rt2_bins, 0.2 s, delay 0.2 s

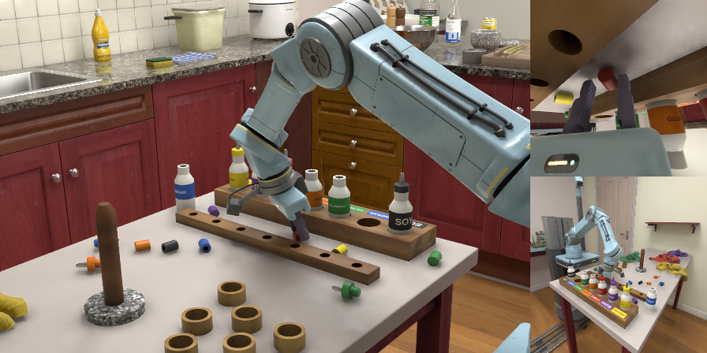R 634 -186 24, -17 -30 -94, 86 -51 0, 30. Camera -103 737 506, 63 -71 -31, -76 -65 -3

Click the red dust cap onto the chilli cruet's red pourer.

0 128 128 128 128 128 128 148
